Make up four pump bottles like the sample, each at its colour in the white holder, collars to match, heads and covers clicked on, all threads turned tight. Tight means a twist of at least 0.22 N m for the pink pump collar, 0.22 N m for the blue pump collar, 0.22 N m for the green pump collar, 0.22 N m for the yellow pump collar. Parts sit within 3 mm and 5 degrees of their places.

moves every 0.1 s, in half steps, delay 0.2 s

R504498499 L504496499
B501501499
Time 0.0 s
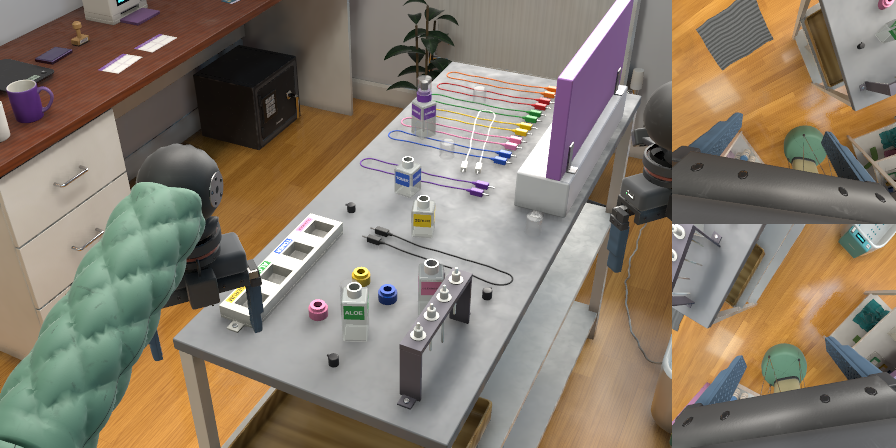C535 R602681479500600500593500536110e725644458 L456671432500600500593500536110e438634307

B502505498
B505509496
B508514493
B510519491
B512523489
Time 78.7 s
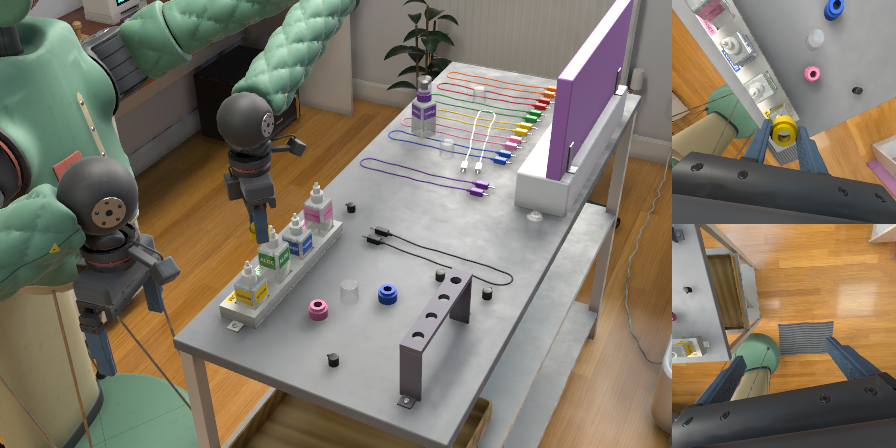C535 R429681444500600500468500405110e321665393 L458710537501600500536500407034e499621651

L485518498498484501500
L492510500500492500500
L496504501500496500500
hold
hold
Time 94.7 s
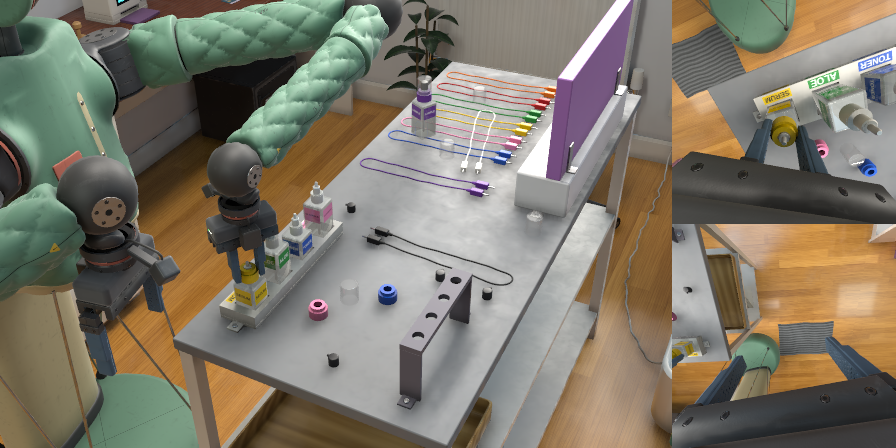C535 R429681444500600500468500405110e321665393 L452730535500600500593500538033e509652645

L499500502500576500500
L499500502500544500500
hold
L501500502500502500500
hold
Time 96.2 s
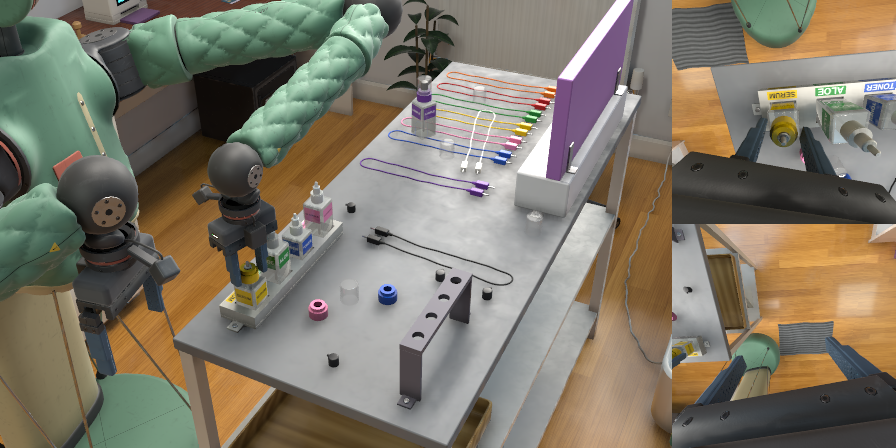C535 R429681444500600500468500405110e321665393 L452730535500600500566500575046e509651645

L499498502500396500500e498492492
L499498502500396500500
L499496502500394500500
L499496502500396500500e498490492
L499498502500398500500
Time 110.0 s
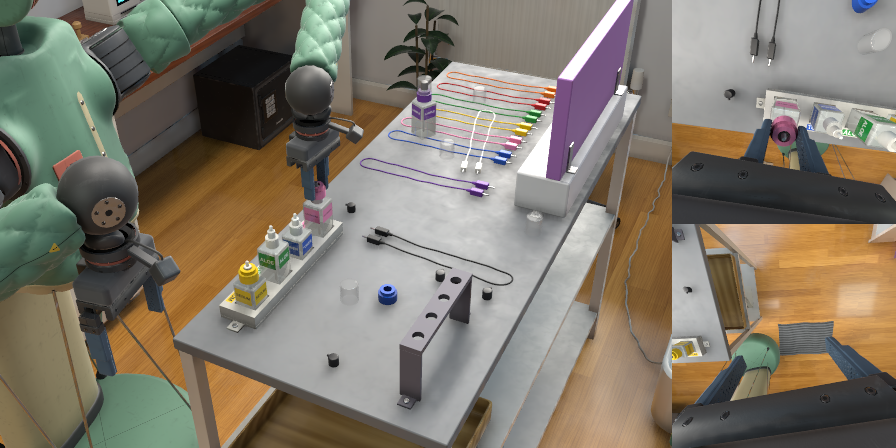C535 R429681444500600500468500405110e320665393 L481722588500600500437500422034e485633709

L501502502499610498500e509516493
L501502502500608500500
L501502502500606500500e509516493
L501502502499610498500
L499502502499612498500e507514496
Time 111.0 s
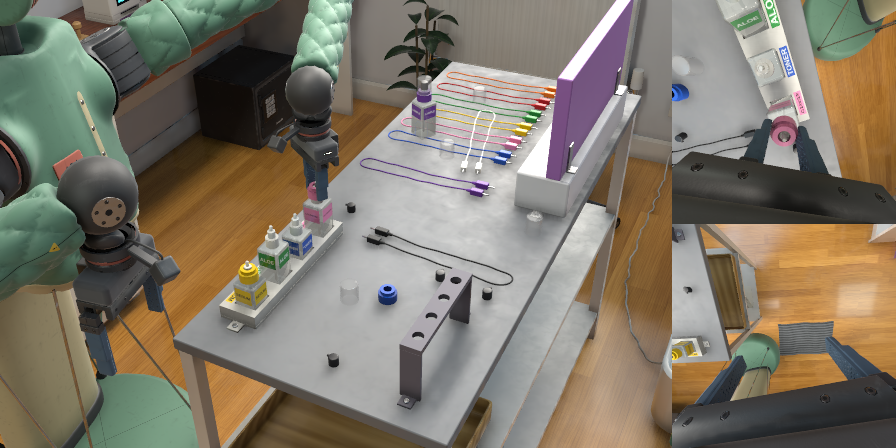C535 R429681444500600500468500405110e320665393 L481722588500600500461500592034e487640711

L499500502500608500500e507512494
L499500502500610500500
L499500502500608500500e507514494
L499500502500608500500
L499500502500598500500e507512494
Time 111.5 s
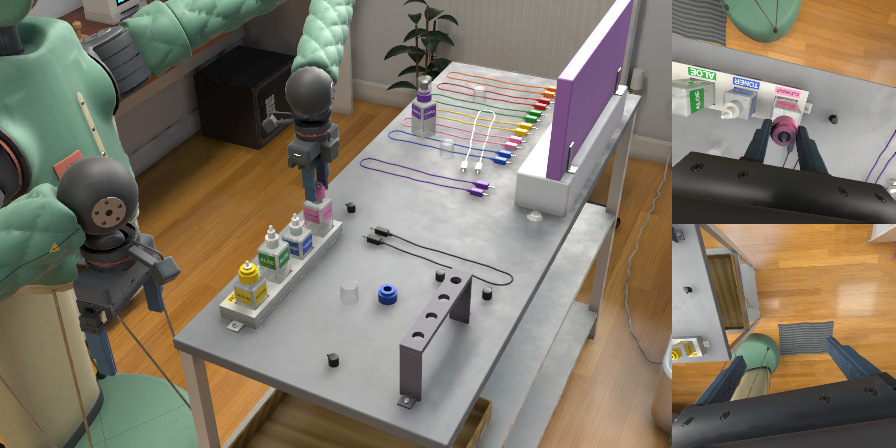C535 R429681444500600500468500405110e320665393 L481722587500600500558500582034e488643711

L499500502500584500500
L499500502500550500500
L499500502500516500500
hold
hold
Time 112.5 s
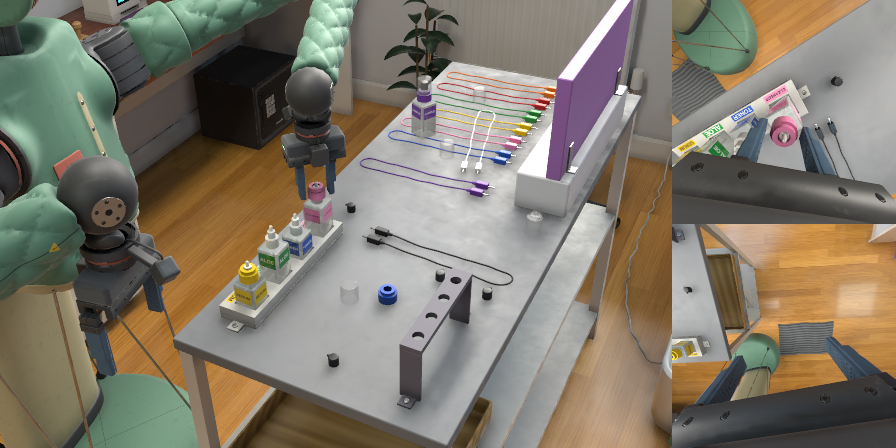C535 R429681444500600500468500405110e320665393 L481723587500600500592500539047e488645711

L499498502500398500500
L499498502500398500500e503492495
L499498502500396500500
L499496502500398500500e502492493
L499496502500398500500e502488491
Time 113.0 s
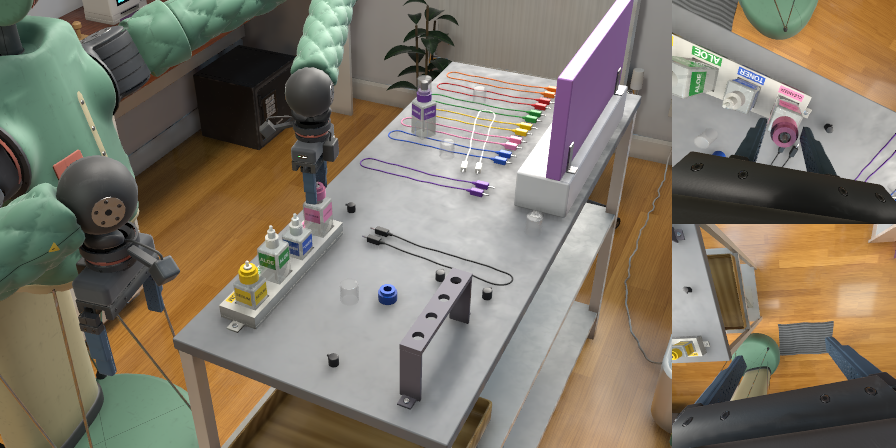C535 R429681444500600500468500405110e320665393 L481723587500600500521500598047e488642711

L499498502500398500500
L499498502500396500500e502490491
L499498502500398500500
L499496502499400498500e502488491
L499498502500398500500
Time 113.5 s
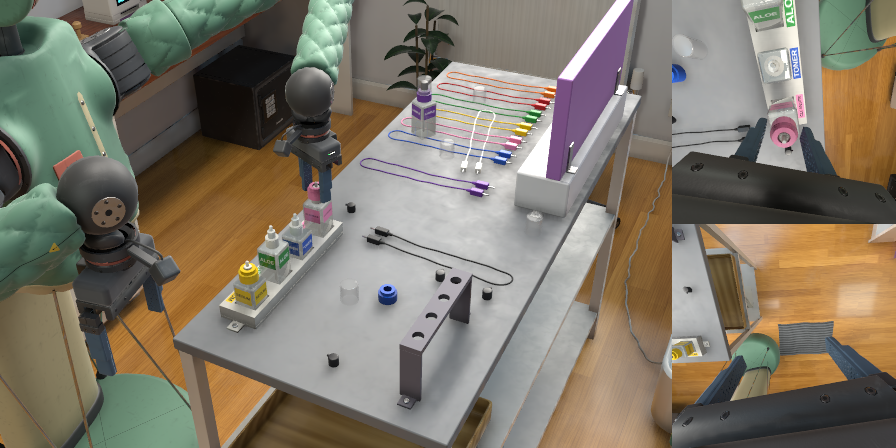C535 R429681444500600500468500405110e320665393 L481722587500600500430500571047e487639710

L499498502500398500500e502488491
L499498502500398500500
L499496502500398500500e501486489
L499498502500396500500
L499498502499398498500e502488491
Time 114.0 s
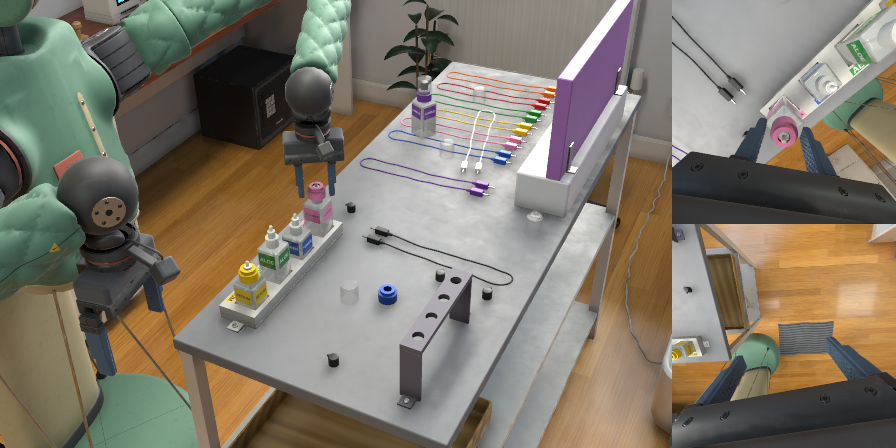C535 R429681444500600500468500405110e320665393 L481722587500600500402500482047e486636709

L499498502499396498500
L499496502498396501500e499488490
L499498502498396501500
L499498502500398500500e501486489
L499498502500398500500
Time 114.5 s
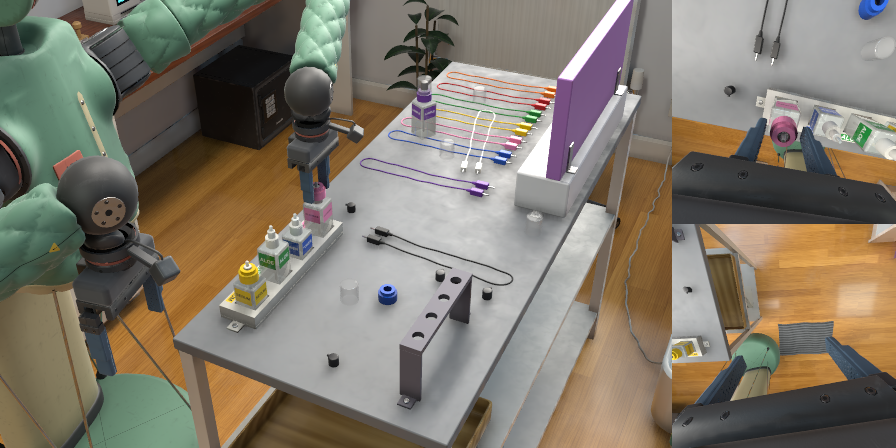C535 R429681444500600500468500405110e320665393 L481722587500600500461500408047e485632709

L499496502500398500500e501484487
L499498502500410500500
L499498502499428498478
L499498502500488500500e504500493
L499498502500548500500
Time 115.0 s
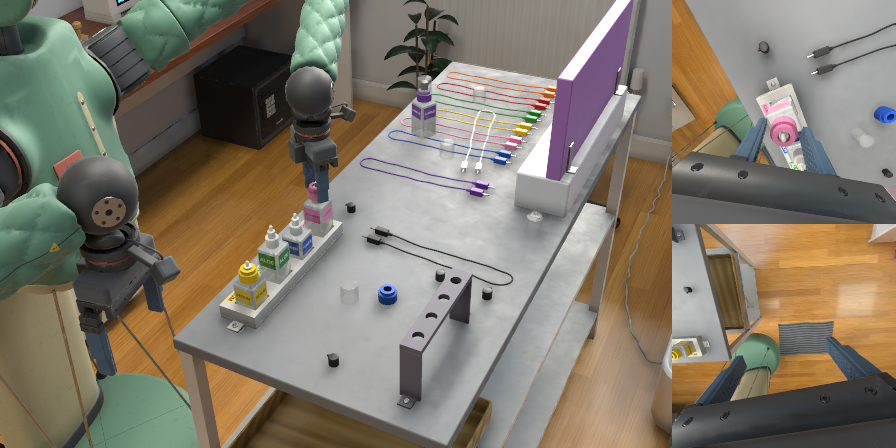C535 R429681444500600500468500405110e320665393 L481722587500600500551500414047e484627707

L499498502500582500500e508516498
L499498502498598501500
L499498502500602500500e508518500
L499498502500604500500
L499500502500602500500e509514495
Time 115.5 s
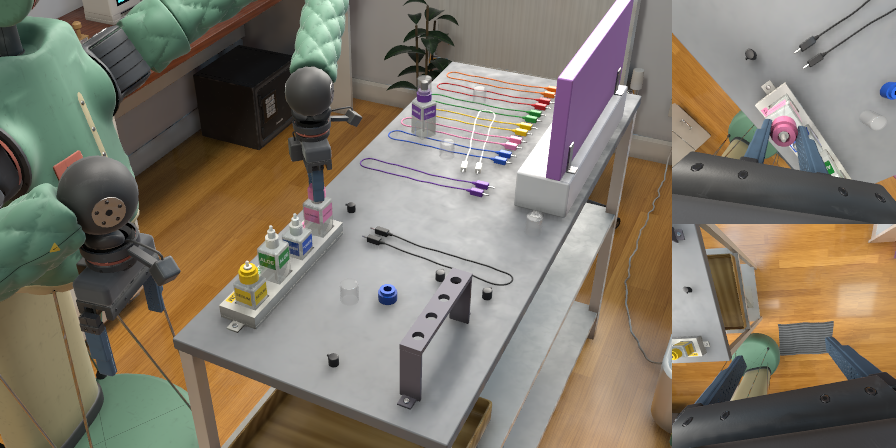C535 R429681444500600500468500405110e320665393 L481722588500600500513500401034e485630708

L499500502500602500500
L499498502500602500500e507516496
L499500502500604500500
L499500502500602500500e507516496
L499500502500604500500
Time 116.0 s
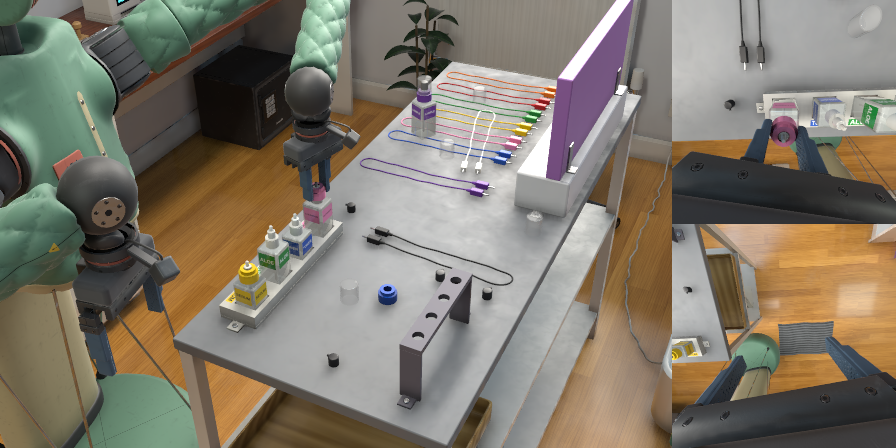C535 R429681444500600500468500405110e320665393 L481722588500600500424500435034e486634709

L499500502500602500500e507512496
L499500502500602500500
L499500502500604500500
L499500502500604500500e507514496
L499500502500600500500
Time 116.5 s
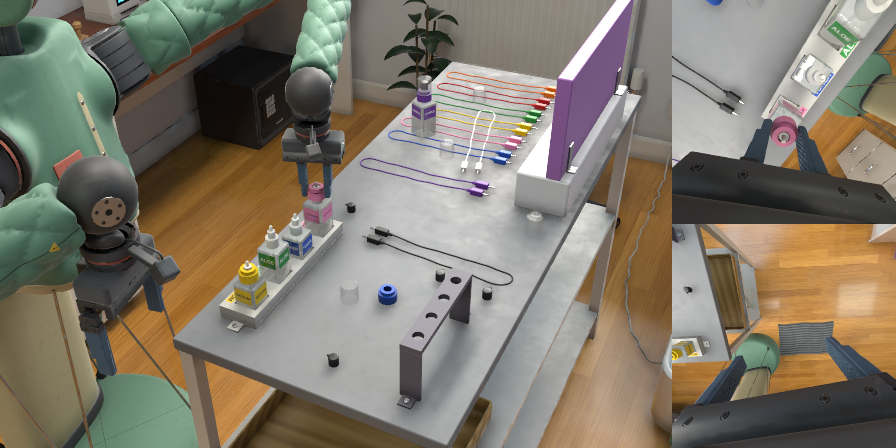C535 R429681444500600500468500405110e320665393 L481723588500600500404500526034e486637710

L499500502500600500500e507512494
L499500502500604500500
L499500502500602500500e507514494
L499500502500604500500
L499500502500604500500e507512494
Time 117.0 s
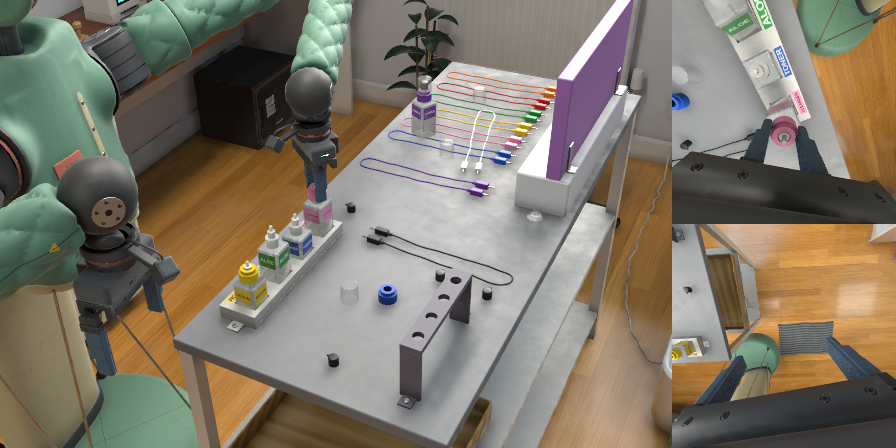C535 R429681444500600500468500405110e320665393 L481723587500600500468500595034e487641711

L499500502500602500500
L499500502500604500500e507512494
L499500502500602500500
L499500502500600500500e507514494
L499500502500592500500
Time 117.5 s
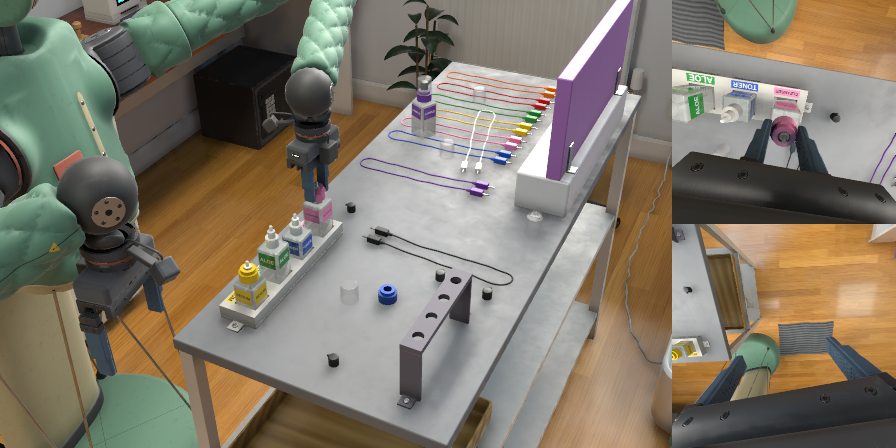C535 R429681444500600500468500405110e320665393 L481723587500600500562500578034e488644711

L499500502500574500500e505508496
L499500502500544500500
L499500502500516500500
hold
hold
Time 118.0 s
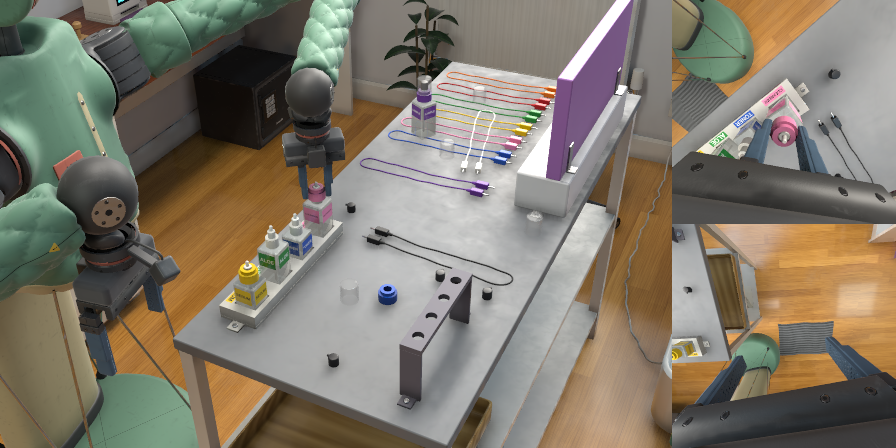C535 R429681444500600500468500405110e320665393 L481723587500600500599500517034e488646711

L499500502500466500513
L499500502500432500500e504496491
L499500502500412500500
L499500502500402500500e502492493
L499498502499396498500
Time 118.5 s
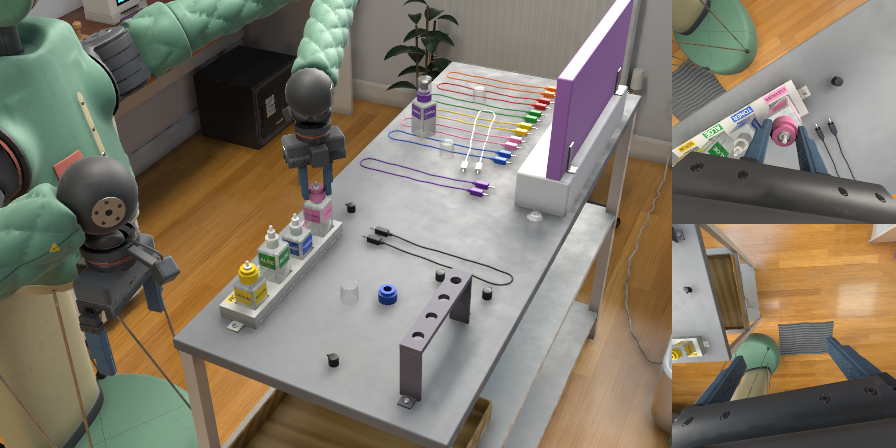C535 R429681444500600500468500405110e320665393 L481723587500600500592500538034e488645711

L499496502499394498500e502488491
L499498502500396500500
L499496502500398500500e503492489
L499498502500398500500
L499498502500400500500e502490491
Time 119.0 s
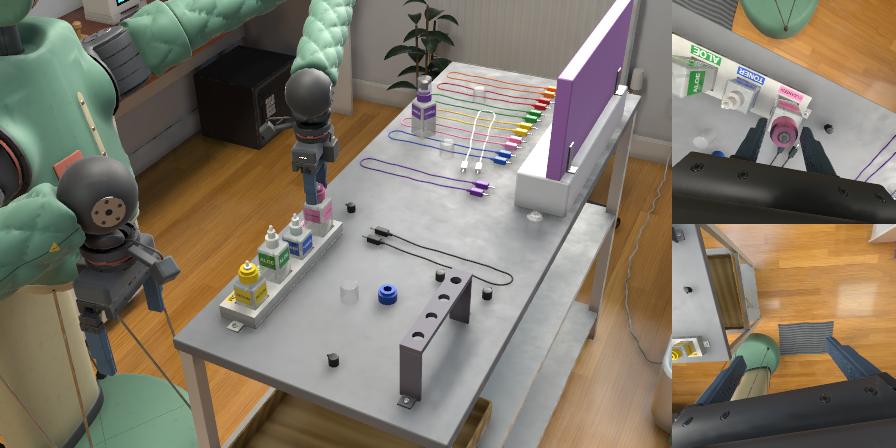C535 R429681444500600500468500405110e320665393 L481723587500600500520500598047e488643711

L499498502500398500500
L499496502500398500500e502488491
L499496502500396500500
L499498502500398500500e502490493
L499500502500396500500
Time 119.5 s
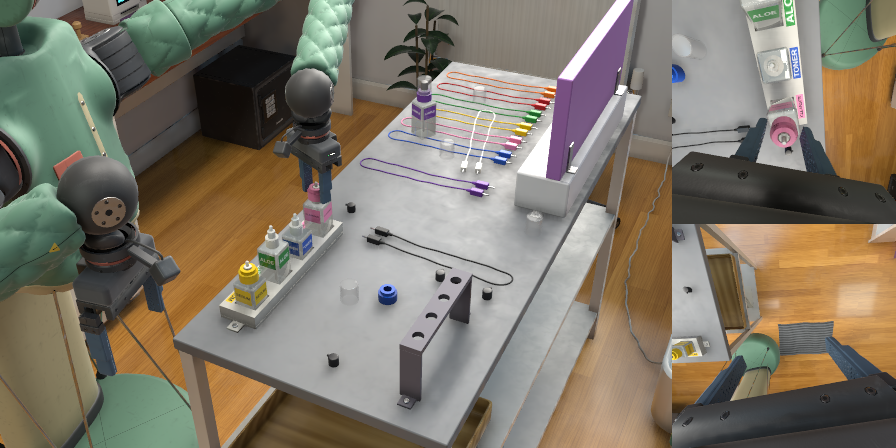C535 R429681444500600500468500405110e320665393 L481723588500600500430500571047e487639710

L501498502499396498500e502488491
L501498502499398498500
L498496501500398500500e502486493
L497496503500396500500
L499496502500396500500e502488491
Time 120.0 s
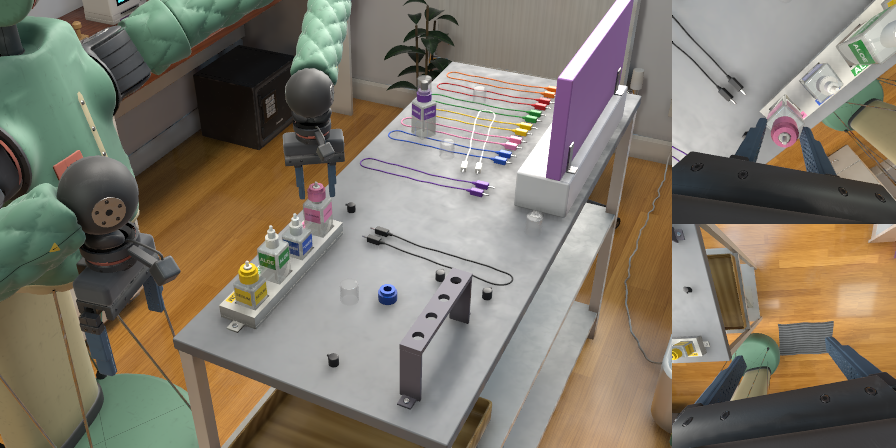C535 R429681444500600500468500405110e320665393 L481723588500600500402501482047e486636709

L499498502498398501500
L499498502498396501500e500488492
L499498502500396500500
L499498502500398500500e501486487
L499498502500396500500
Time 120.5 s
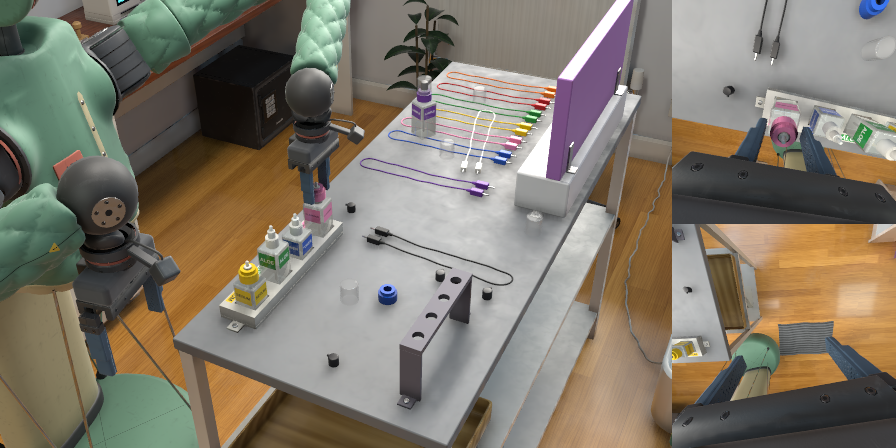C535 R429681444500600500468500405110e320665393 L481723587500600500461500408047e485632709

L499496502500398500500e501486489
L499498502500408500500
L499498502499430498478
L499498502499490498500e504500491
L499498502500548500500
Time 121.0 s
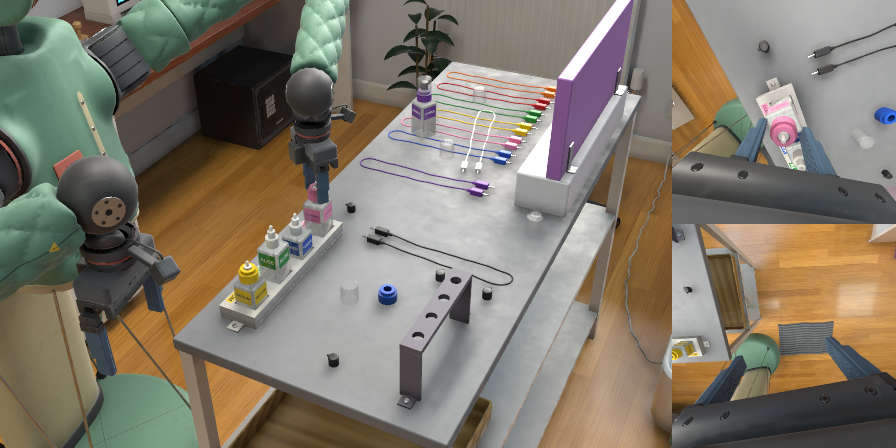C535 R429681444500600500468500405110e320665393 L481723587500600500552500415047e485628707

L499498502500582500500e508514498
L499498502500598500500
L499498502500604500500e508518498
L499500502500602500500
L499498502500602500500e507516496
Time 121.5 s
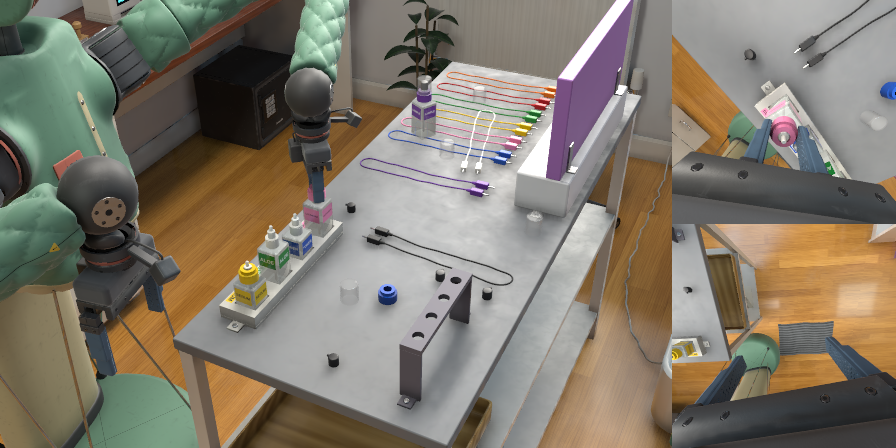C535 R429681444500600500468500405110e320665393 L481723587500600500512500401034e485630708

L499498502500604500500
L499500502500602500500e509516493
L499500502500602500500
L499500502500602500500e507512496
L499500502500602500500
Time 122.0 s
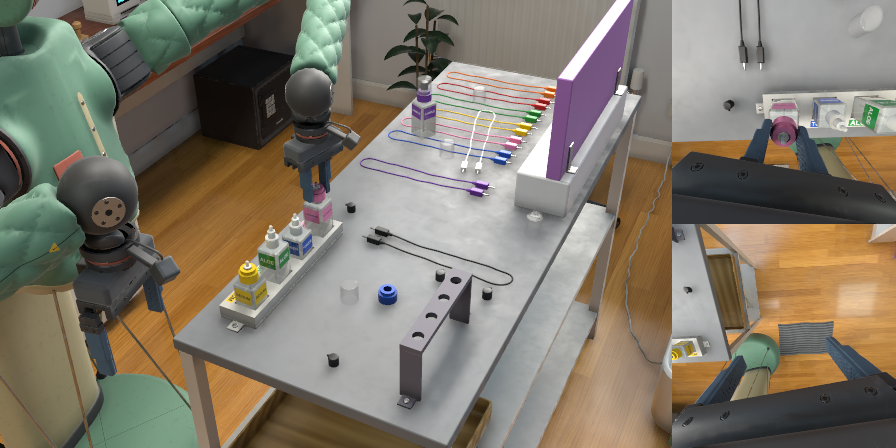C535 R429681444500600500468500405110e320665393 L481723587500600500424500435034e486634709

L499500502502604499500
L499500502500602500500e507514496
L499500502500600500500
L499500502500602500500e507512494
L499500502500602500500
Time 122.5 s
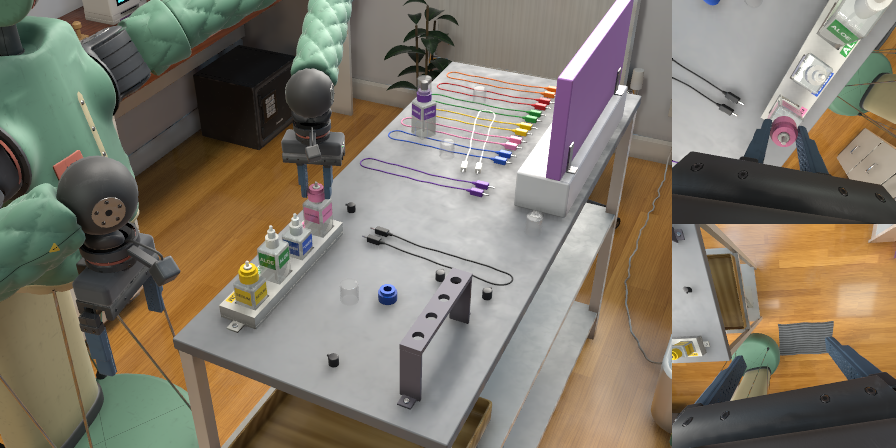C535 R429681444500600500468500405110e320665393 L481723587500600500404500527034e487638710

L499500502500604500500e507514496
L499500502500602500500
L499500502500604500500e507512496
L499500502500604500500
L499500502500604500500e507512494
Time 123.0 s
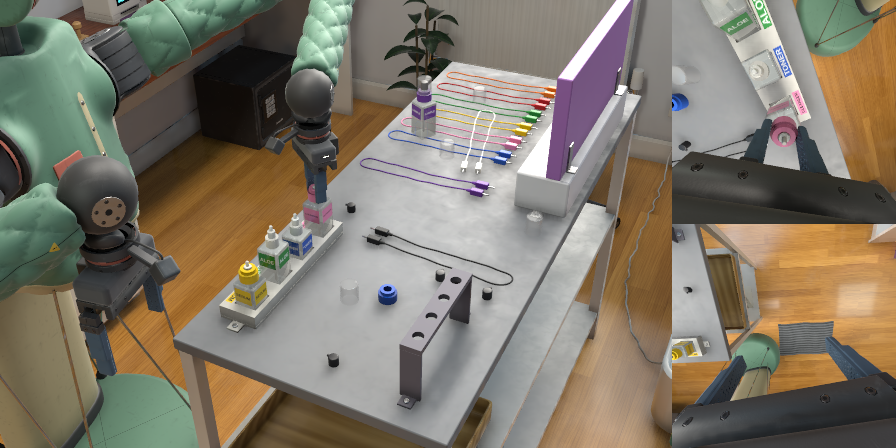C535 R429681444500600500468500405110e320665393 L481723587500600500468500595034e487641710

L501500502500602500500
L501500502500604500500e506510498
L499500502500602500500
L499500502499600498500e505512496
L499500502498592501500
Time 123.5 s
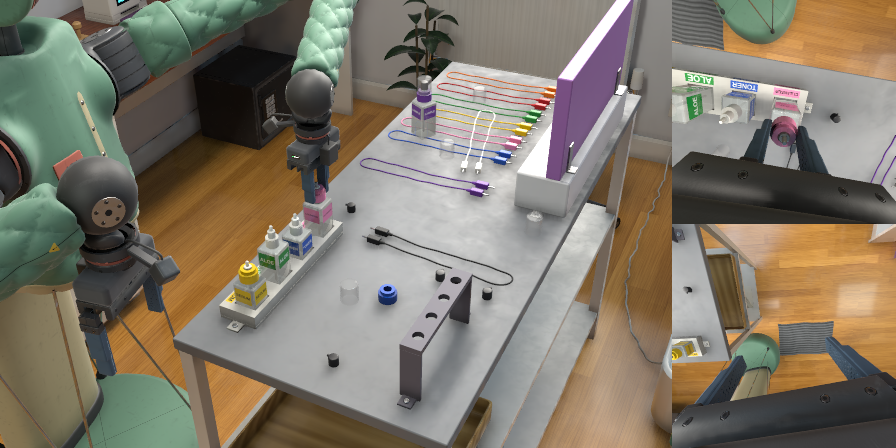C535 R429681444500600500468500405110e320665393 L481723587500600500562500579034e488644711

L501500502500574500500e505510496
L499500502500544500500
hold
hold
L499500502500500500500
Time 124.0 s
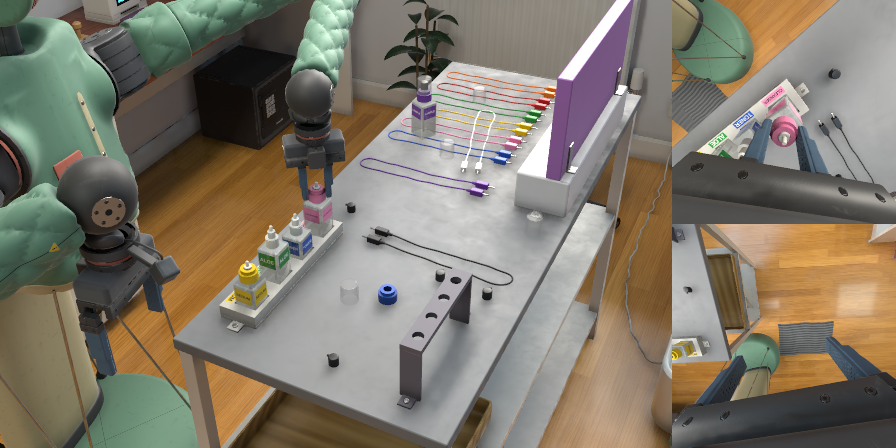C535 R429681444500600500468500405110e320665393 L481723588500600500599500516034e488646711

hold
L499500502500494500513
L499500502500466500500
L499500502500436500500e504494491
L499498502500414500500
L498496501499402498500e503490495
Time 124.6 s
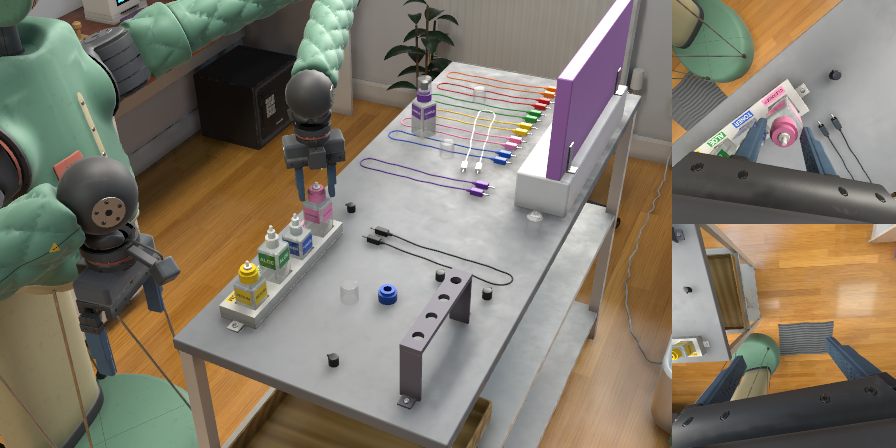C535 R429681444500600500468500405110e320665393 L481724588500600500597500525047e488646711

L499498502499396498500
L499496502500396500500e502490493
L499498502500398500500
L499498502500396500500e502490493
L499498502500398500500
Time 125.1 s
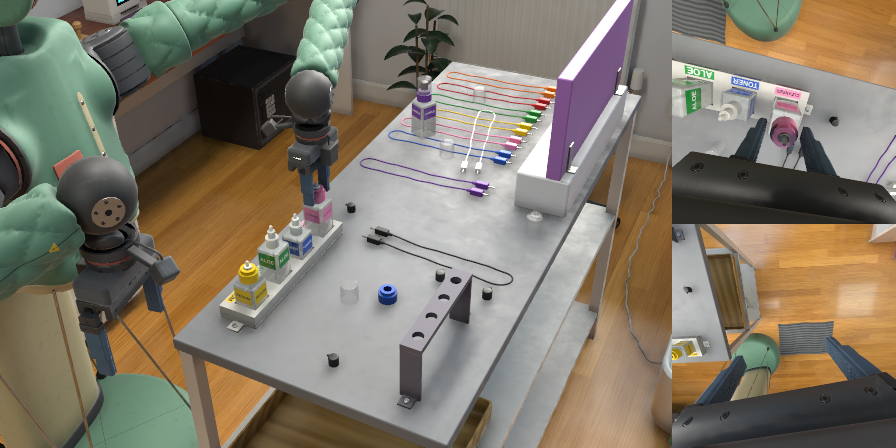C535 R429681444500600500468500405110e320665393 L481724587500600500539500592047e488643711

L499496502500396500500e502490493
L499498502500394500500
L499498502500396500500e502490491
L499498502500398500500
L499496502499396498500e502490491
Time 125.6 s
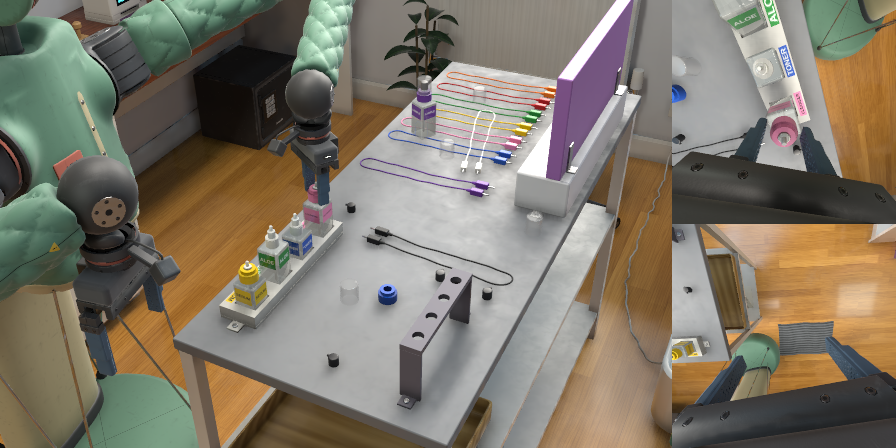C535 R429681444500600500468500405110e320665393 L481724588500600500443500582047e487641710

L499498502499396498500
L499498502500398500500e502488491
L499498502498398501500
L500496500500396500500e502486493
L499498502500396500500
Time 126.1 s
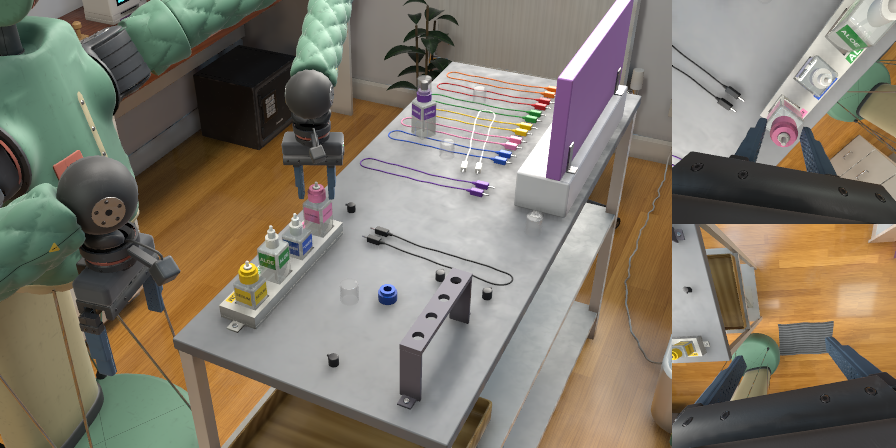C535 R429681444500600500468500405110e320665393 L481724588500600500400500499047e487637710

L499498502500396500500e502488491
L499498502500396500500
L499496502500396500500e502488491
L499498502500396500500
L499498502500398500500e502486491
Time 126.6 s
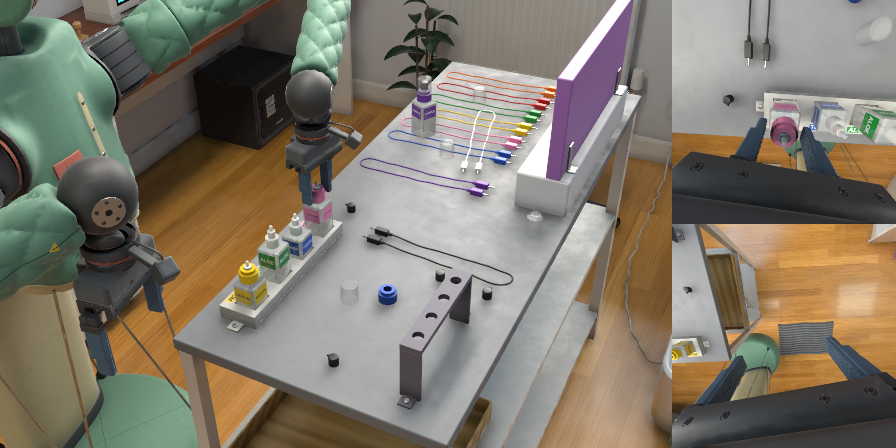C535 R429681444500600500468500405110e320665393 L481724587500600500447500415047e486634708

L499498502499408498500
L499496502499428498478
L499498502498490501500e502502493
L499498502498550501500
L499498502500584500500e507514496
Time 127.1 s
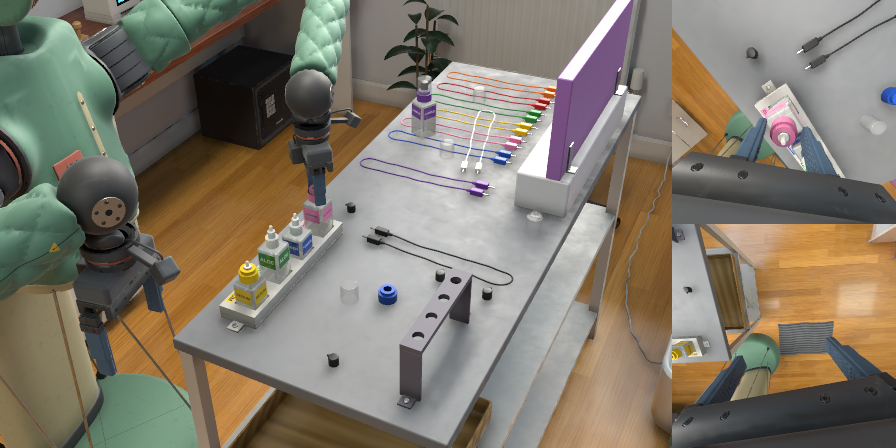C535 R429681444500600500468500405110e320665393 L481723587500600501531500405044e485630708

L499498502500598500500
L499498502500602500500e508516498
L499500502500604500500
L499500502500606500500e508514498
L499498502500604500500
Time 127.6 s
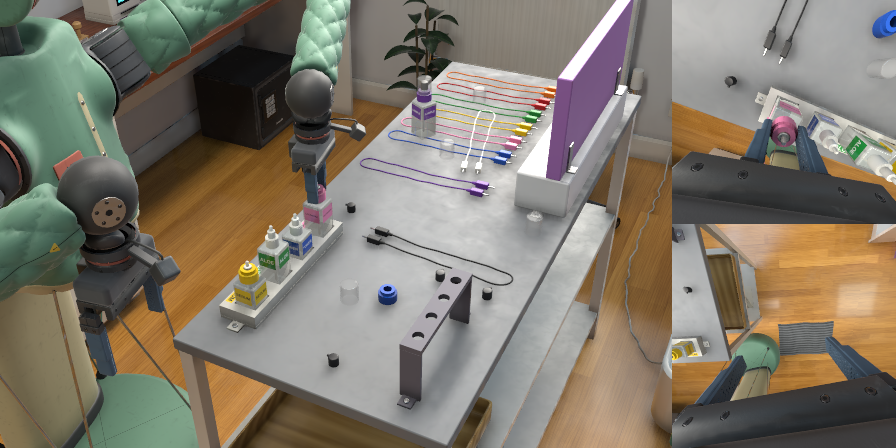C535 R429681444500600500468500405110e320665393 L481724587500600500459500409033e486633709

L499498502500604500500e507514496
L499500502500604500500
L499498502500604500500e507512494
L499498502500602500500
L499498502502604499500
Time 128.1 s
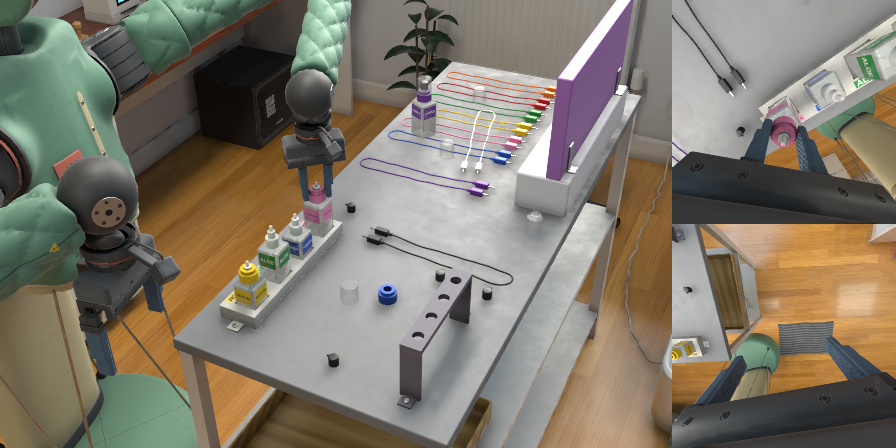C535 R429681444500600500468500405110e320665393 L481724587500600500401500486033e487637710

L499500502500606500500e507514496
L499500502500606500500
L499500502499604498500e507514494
L499500502500604500500
L501498502500602500500e507512494
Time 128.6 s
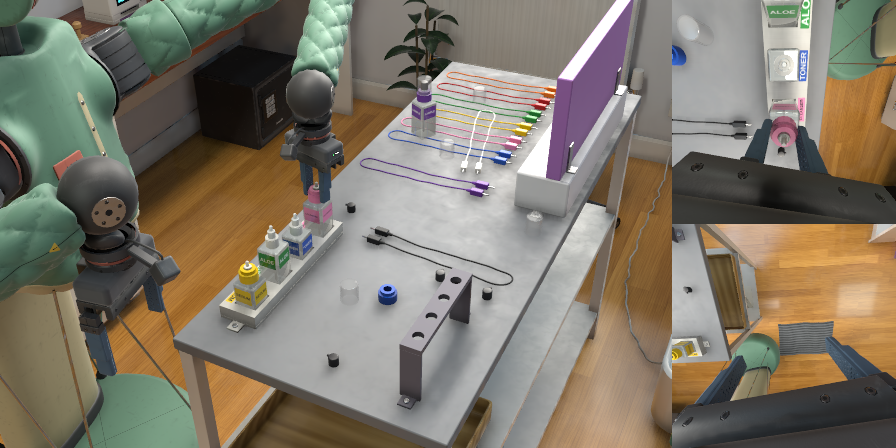C535 R429681444500600500468500405110e320665393 L481724587500600500433500574033e487640710

L499500502499604498500
L499500502499604498500e505510496
L499500502500606500500
L499498502500604500500e505510496
L499498502500596500500
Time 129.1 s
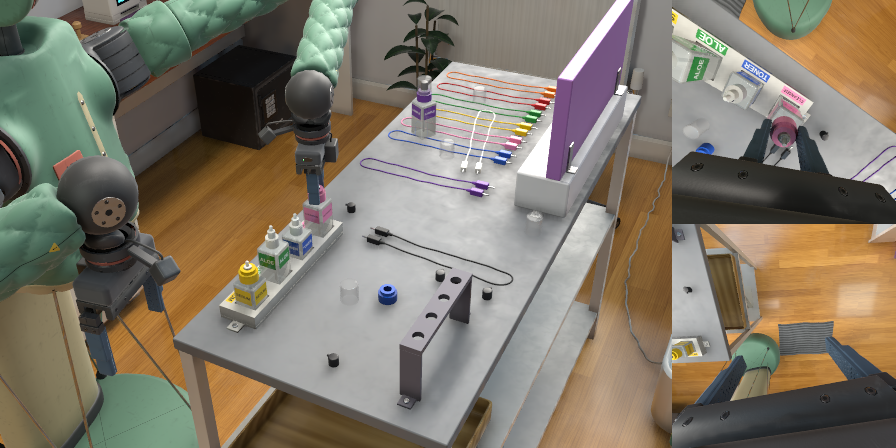C535 R429681444500600500468500405110e320665393 L481724587500600500525500597035e488643711

L499498502500582500500
L499500502500550500500e505506495
hold
hold
L499498502500504500500
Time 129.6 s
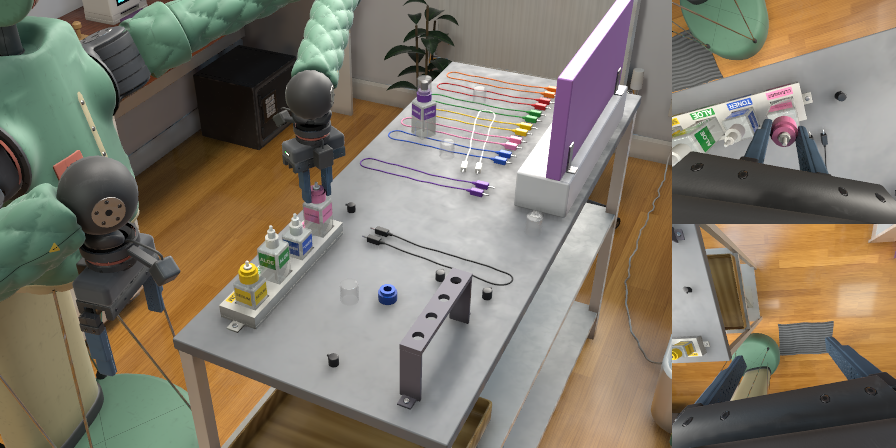C535 R429681444500600500468500405110e320665393 L481724587500600500584500554034e488645711

hold
hold
L499498502500504500516
hold
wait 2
L499496502
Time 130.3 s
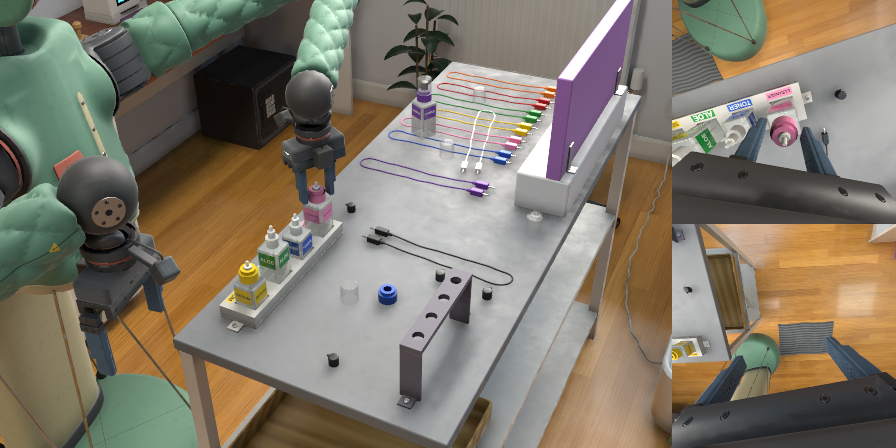C535 R429681444500600500468500405110e320665393 L481724587500600500585500552049e488645711

L499486502
L501472502500498500503
L503450497500488500500
L507436490499474498500e499468488
L514446477500452500500e506464476
